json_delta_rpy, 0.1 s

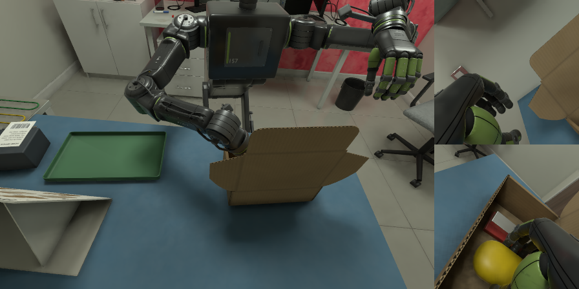R 512 -29 844, -1 3 -100, 4 100 3, 53, tips 15 10 124, 21 79 125, 4 78 125, -13 76 121, -28 90 109. L 493 216 1100, 41 -11 -91, -88 23 -42, 33, tips 15 -23 124, 21 -71 126, 4 -71 126, -13 -72 122, -27 -74 109. Base. Camera 883 -204 1367, -68 10 -73, 10 99 4

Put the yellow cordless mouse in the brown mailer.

{"right": {"position": {"x": -0.7, "y": 0.2, "z": -7.0}, "grip": 0.40}}
